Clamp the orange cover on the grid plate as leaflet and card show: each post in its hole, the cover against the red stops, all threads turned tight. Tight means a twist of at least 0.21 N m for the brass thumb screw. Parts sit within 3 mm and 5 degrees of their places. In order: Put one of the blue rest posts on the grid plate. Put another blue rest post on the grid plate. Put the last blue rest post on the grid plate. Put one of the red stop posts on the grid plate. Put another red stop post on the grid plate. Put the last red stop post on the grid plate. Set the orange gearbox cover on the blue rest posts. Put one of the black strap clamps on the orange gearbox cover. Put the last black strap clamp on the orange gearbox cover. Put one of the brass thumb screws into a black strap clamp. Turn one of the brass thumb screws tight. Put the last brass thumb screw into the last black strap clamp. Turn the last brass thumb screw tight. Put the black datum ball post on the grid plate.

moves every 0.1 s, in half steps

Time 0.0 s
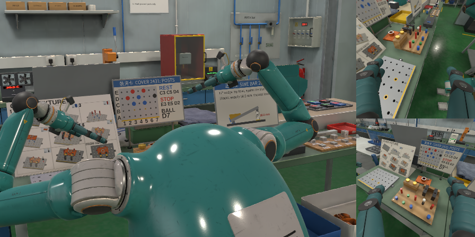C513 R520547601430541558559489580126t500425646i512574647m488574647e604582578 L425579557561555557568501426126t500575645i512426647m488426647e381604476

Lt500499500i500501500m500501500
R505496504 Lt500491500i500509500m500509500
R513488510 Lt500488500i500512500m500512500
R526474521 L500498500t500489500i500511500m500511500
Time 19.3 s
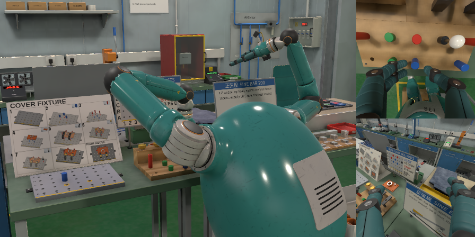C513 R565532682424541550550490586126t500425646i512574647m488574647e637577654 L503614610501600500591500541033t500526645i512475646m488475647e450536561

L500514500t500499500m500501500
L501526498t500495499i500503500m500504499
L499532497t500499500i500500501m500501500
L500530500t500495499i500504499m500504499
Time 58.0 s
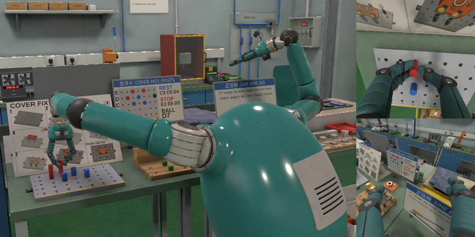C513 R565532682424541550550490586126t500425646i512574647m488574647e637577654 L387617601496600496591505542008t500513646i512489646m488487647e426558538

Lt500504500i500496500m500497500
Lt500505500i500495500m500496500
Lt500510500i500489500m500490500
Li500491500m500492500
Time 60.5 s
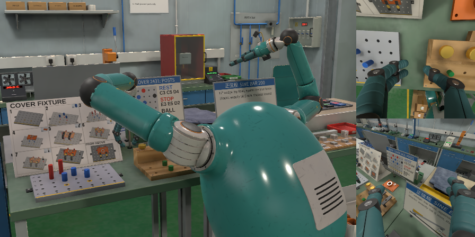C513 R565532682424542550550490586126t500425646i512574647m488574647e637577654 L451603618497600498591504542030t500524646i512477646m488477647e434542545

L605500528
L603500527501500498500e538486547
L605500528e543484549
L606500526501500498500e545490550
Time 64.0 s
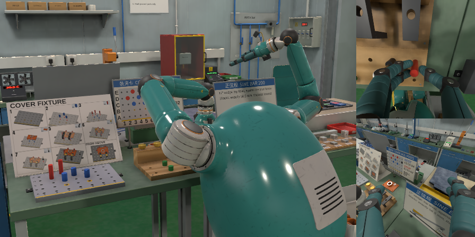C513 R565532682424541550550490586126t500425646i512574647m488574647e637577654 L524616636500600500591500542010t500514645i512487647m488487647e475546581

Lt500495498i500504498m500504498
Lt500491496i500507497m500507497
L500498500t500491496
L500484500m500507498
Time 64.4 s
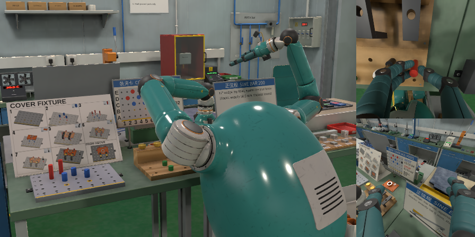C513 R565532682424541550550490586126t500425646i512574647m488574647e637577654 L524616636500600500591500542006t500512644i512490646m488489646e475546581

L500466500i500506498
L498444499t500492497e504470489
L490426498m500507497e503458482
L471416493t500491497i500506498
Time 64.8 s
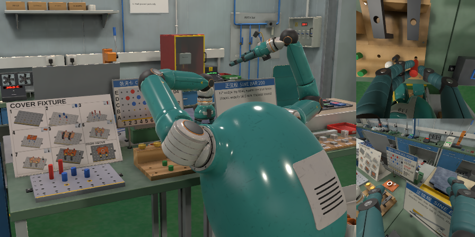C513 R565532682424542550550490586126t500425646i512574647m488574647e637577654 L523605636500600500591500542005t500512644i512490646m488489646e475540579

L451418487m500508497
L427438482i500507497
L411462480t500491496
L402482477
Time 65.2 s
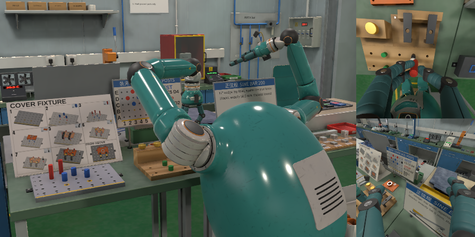C513 R565532682424541550550490586126t500425646i512574647m488574647e637577654 L508591633500600500591499542005t500512645i512490646m488489646e465534571

L400494476
L397500477
L399500478
L400500476e450502452
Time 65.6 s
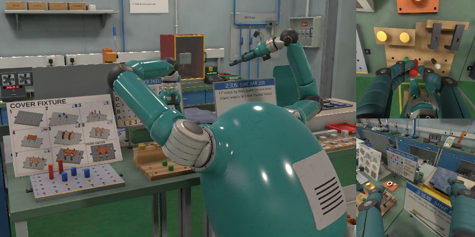C513 R565532682424541550550490586126t500425646i512574647m488574647e637577654 L486590628501600500591499542005t500511644i512490646m488489646e451535562

L398500475
L397500477
L399500478
L399500478
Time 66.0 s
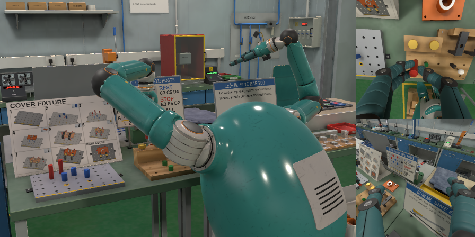C513 R565532682424541550550490586126t500425646i512574647m488574647e637577654 L464591622501600500591499542005t500511644i512490646m488489646e441537551

L400500476
L400500476
L399498478
L397500477e482508474
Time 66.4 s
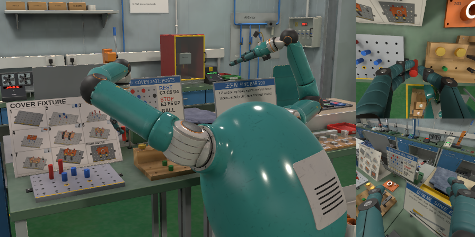C513 R565532682424541550550490586126t500425646i512574647m488574647e637577654 L441590617501600500591500542005t500511644i512490646m488489646e435541544

L399500478e486506480
L399500478
L400506476
L404524477
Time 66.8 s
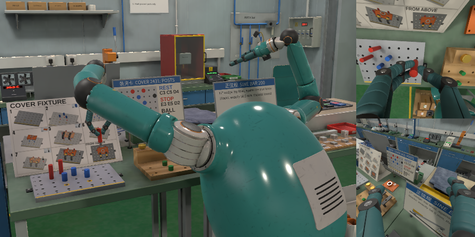C513 R565532682424541550550490586126t500425646i512574647m488574647e637577654 L419591612501600500591499542005t500511644i512490646m488489646e431543540

L416542480
L437564486
L461578491
L483564495
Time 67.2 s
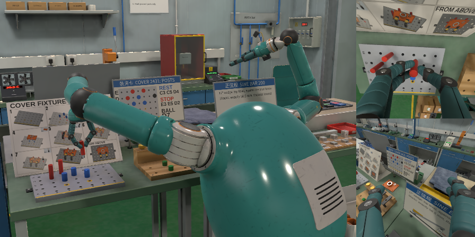C513 R565532682424542550550490586126t500425646i512574647m488574647e637577654 L405604609501600500591500542005t500511644i512490646m488489646e428551539

L496540499
L502520501
hold
L499502502
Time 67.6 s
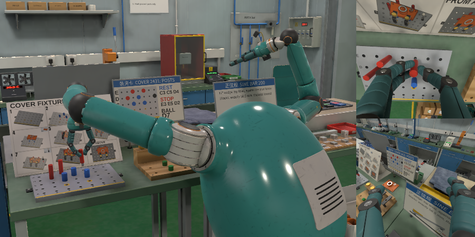C513 R565532682424541550550490586126t500425646i512574647m488574647e637577654 L404610609500600500591500542005t500511644i512490646m488489646e427553538

hold
hold
hold
hold
L502508501497500503500
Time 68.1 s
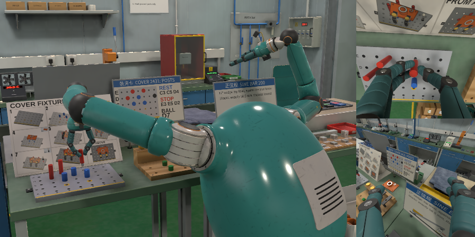C513 R565532682424541550550490586126t500425646i512574647m488574647e637577654 L404610609500600500591500542005t500511644i512490646m488489646e427553538

L506516502493500508500
L506520502494500509500
L502516501496500505500
L501514498
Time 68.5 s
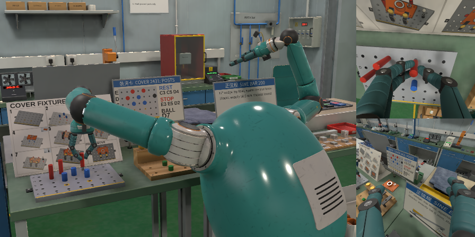C513 R565532682424541550550490586126t500425646i512574647m488574647e637577654 L405614609495600495591506542005t500511644i512490646m488489646e428554540

L500512500
L500508500i500506498m500509496
hold
hold
hold
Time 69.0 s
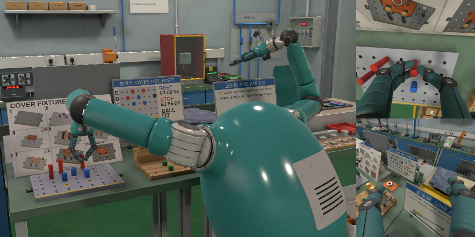C513 R565532682424541550550490586126t500425646i512574647m488574647e637577654 L405615609495600495591506542005t500511644i512490646m488489646e427555540

L500504500
L500508500
L500510500
L500508500t500493497i500504498m500506497
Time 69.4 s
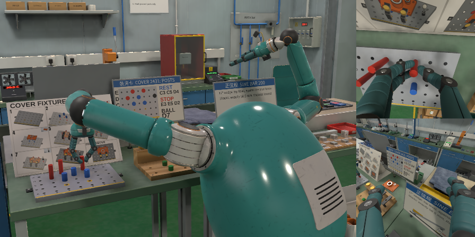C513 R565532682424541550550490586126t500425646i512574647m488574647e637577654 L405617609495600495591506542005t500511644i512490646m488489646e427556540

Lt500498499i500502499m500502499
Lt500501500i500499500m500499500
Lt500502500i500498500m500498500
Lt500503500i500497500m500497500
Lt500504500i500496500m500496500
Lt500510500i500489500m500490500
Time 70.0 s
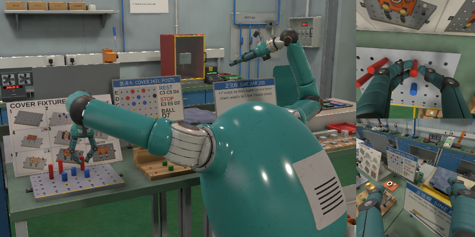C513 R565532682424541550550490586126t500425646i512574647m488574647e637577654 L405617609495600495591506542012t500515645i512487646m488485646e427556540

Lt500508501i500490501
Lt500506501
hold
Li500499500
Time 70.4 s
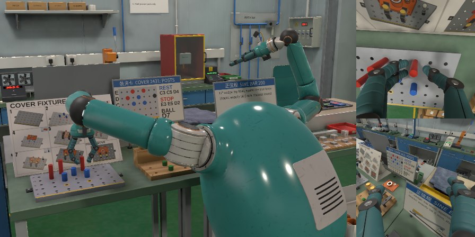C513 R565532682424541550550490586126t500425646i512574647m488574647e637577654 L405617609495600495591506542029t500523646i512477647m488477646e427556540

Lt500501500
L500496500
L500484500e504486500
L502468501
L505458504
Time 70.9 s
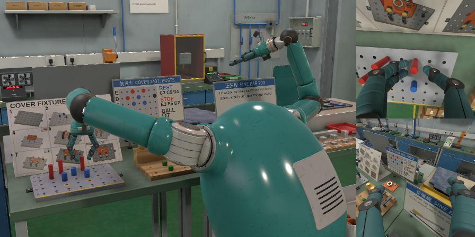C513 R565532682424541550550489586126t500425646i512574647m488574647e637577654 L405614609495600496591506542030t500524646i512477647m488477646e428553540

L513458511502500501500t500504500i500495500m500496501
L531472529509502504500t500513500i500487500m500488501
L550492548519502505500t500518500i500482500m500482500
L566502562525502508500
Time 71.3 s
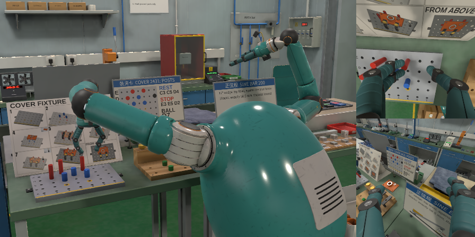C513 R565532682424541550550490586126t500425646i512574647m488574647e637577654 L411608615493600503591505541051t500535646i512467647m488467647e429550540

L574506568527502508500
L577506571527504508500e510492519
L577506573527504508500
L577506571527502508500t500501500i500499500
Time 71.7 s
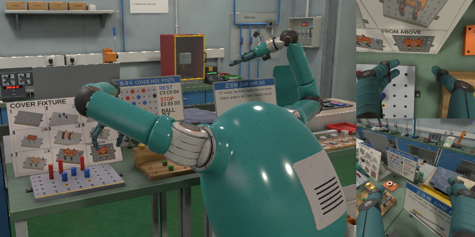C513 R565532682424542550550490586126t500425646i512574647m488574647e637577654 L428609631487597522592503540067t500542646i512459647m488458646e431549544

L577506571527502508500
L577506571525502508500
L577506573527504508500
L577506573527504508500e530498544
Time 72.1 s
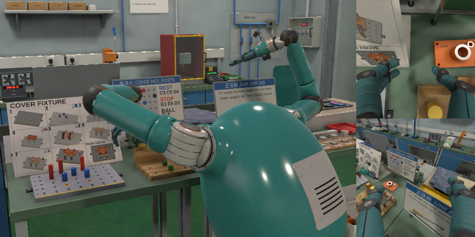C513 R565532682424542550550490586126t500425646i512574647m488574647e637577654 L445610648481589541592502539068t500543646i512458647m488458646e436550552

L577506571527502508500
L577506571527502508500
L574506570527504508500
L561512558523502507500
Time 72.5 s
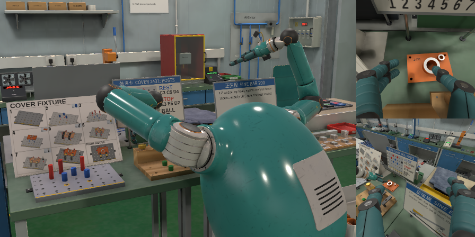C513 R565532682424542550550490586126t500425646i512574647m488574647e637577654 L461611664477578558593500537068t500543646i512458647m488458646e444551563

L545516543517502505500
L527522525511502504500
L513526511
L505518504
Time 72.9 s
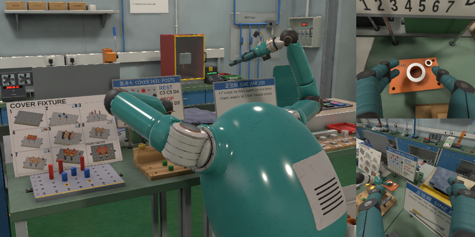C513 R565532682424542550550490586126t500425646i512574647m488574647e637577654 L468616670475572565593500536068t500543646i512458647m488458646e448555569

L499508502
hold
L500502500
hold
hold
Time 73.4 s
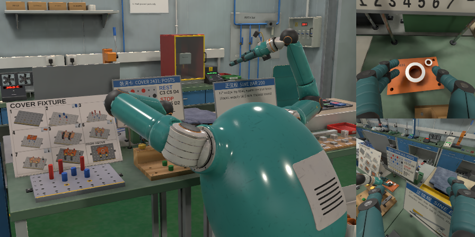C513 R565532682424541550550490586126t500425646i512574647m488574647e637577654 L468617670475572565593500536068t500543646i512458647m488458646e448556569

hold
L501514498498500499500t500497500i500502500m500502500
L500526496t500490499i500508500m500508500
L499532497t500496500i500503500m500503500
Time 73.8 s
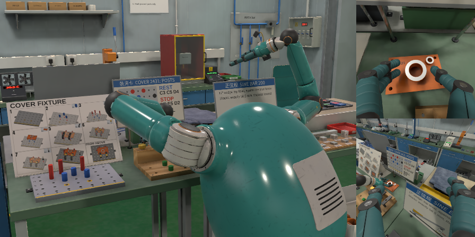C513 R565532682424541550550490586126t500425646i512574647m488574647e637577654 L468620670475573564593500536058t500538645i512462647m488462646e448558569

L500530500t500488498i500510499m500510499
L500520500500498500500t500503500i500498500m500498500
hold
Lt500507501m500495501
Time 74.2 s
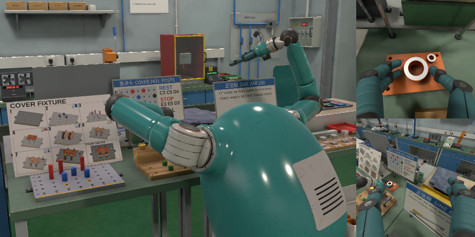C513 R565532682424541550550490586126t500425646i512574647m488574647e637577654 L469623670475572564593500537058t500538645i512463647m488464646e448560570

Lt500495501i500505500m500503501
Lt500495500i500504500m500502500
Lt500492499i500506500m500506500
Lt500483496i500513498m500515498
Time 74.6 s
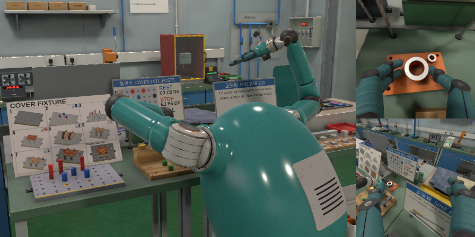C513 R565532682424541550550490586126t500425646i512574647m488574647e637577654 L468623670475572564593500537049t500533645i512467647m488466646e448560570

Lt500475492i500520495m500522495
Lt500475492i500518495m500521495
L498498499t500474491i500520495m500521495
L498486499
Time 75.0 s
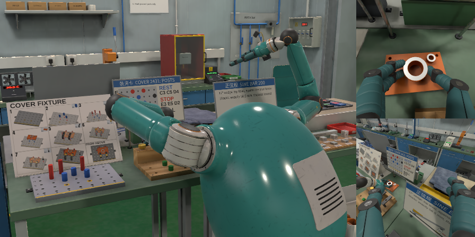C513 R565532682424541550550490586126t500425646i512574647m488574647e637577654 L468623670475573564593500537040t500529645i512472646m488472646e448560570

L500466500e502474494
L501432503i500520494m500521494
L502404501
L498396493
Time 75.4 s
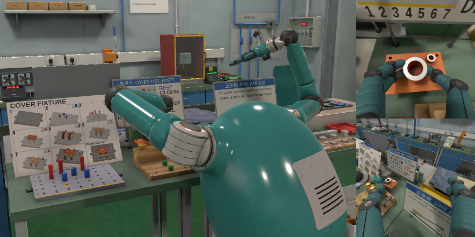C513 R565532682424541550550490586126t500425646i512574647m488574647e637577654 L468609670475573564593500537040t500529645i512471646m488471646e449553568

L495396485
L483424461500502500500
L470456435
L459482413e448474419
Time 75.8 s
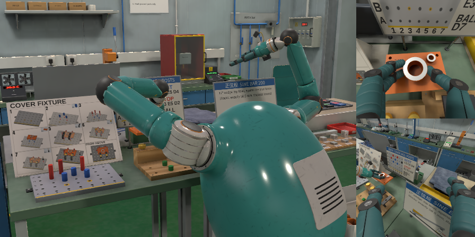C513 R565532682424541550550490586126t500425646i512574647m488574647e637577654 L464595660476573564593500536040t500529645i512472646m488471646e443544559

L454494403500502500500e444482407
L453502400e444492401
L450502403500502500500e451498399
L445504405e458502398
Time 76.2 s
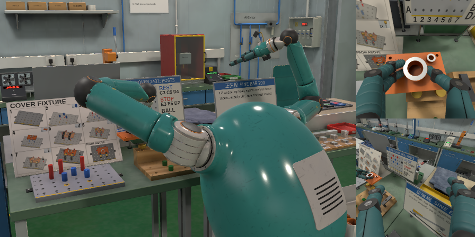C513 R565532682424541550550490586126t500425646i512574647m488574647e637577654 L453595638476572565594500535040t500529645i512472646m488471646e432541539

L439502410498502499500e464506394
L433502414e473508393
L427504418500502500500e480514391
L423502423500504500500e489514395
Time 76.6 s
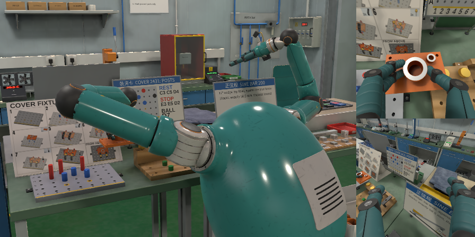C513 R565532682424541550550490586126t500425646i512574647m488574647e637577654 L437596620478572565594500533040t500529645i512472646m488471646e425544515

L420500426e496516400
L421502426e502518406
L421502426500502500500e510516409
L419502427e514516415
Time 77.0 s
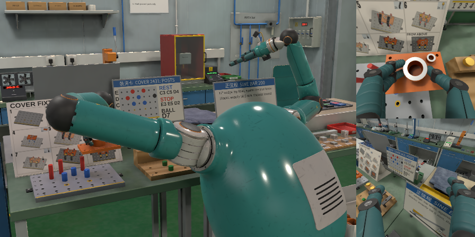C513 R565532682424542550550490586126t500425646i512574647m488574647e637577654 L420597604479573565595500531040t500529645i512472646m488471646e425547494

L421502428500502500500e516516425
L427508435
L438518444
L463526464
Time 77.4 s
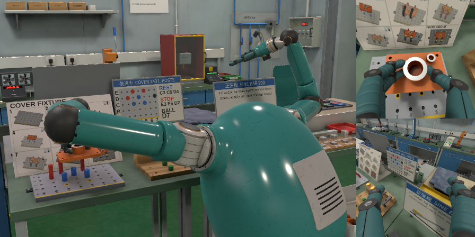C513 R564532682424541550550490586126t500425646i512574647m488574647e637577654 L405600591479573565595499531040t500529645i512471646m488471646e429551480

L484526485
L497518497
L500508500
hold
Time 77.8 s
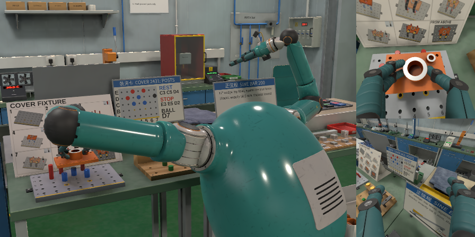C513 R565532682424542550550490586126t500425646i512574647m488574647e637577654 L403604590479573565595500530040t500529645i512471646m488471646e429552479

hold
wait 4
L497502501499500502500
L493510502497500503500
L493520502
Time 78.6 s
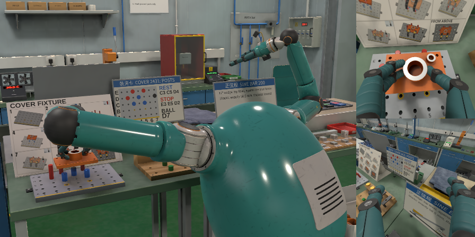C513 R565532682424542550550490586126t500425646i512574647m488574647e637577654 L403605590479573564595501530040t500529645i512471646m488471646e428552480

L497526501
L498526499
L497518501
L496510500
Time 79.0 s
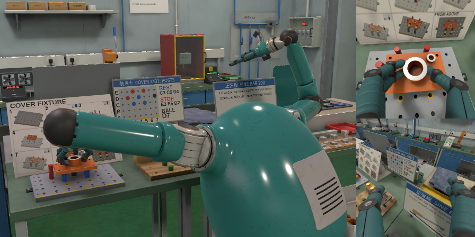C513 R565532682424542550550490586126t500425646i512574647m488574647e637577654 L402611590478574564595501531040t500529645i512471646m488471646e427553481

L495504502t500481495i500515496m500516496
Lt500494499i500505499m500506499
Lt500501500i500499500m500499500
Lt500502500i500498500m500498500
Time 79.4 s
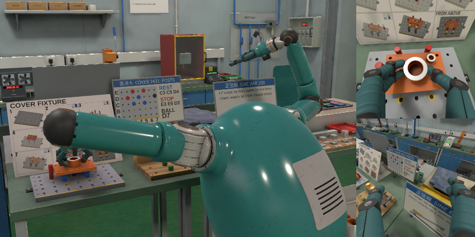C513 R565532682424541550550490586126t500425646i512574647m488574647e637577654 L401612591478573564595501531043t500530645i512471647m488471646e427553481

L500498500t500502500i500497500m500497500
Lt500503500i500496500m500496500
Lt500508500i500493500m500493500
Lt500506500
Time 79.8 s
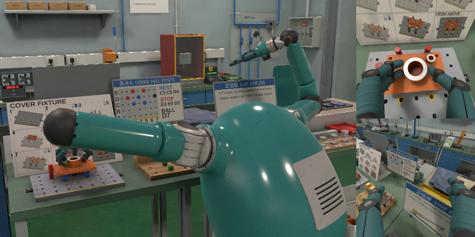C513 R565532682424541550550490586126t500425646i512574647m488574647e637577654 L401611591478573564595501531051t500535645i512466647m488466646e427553481

hold
Lt500502500
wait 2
L501498498
L501484498
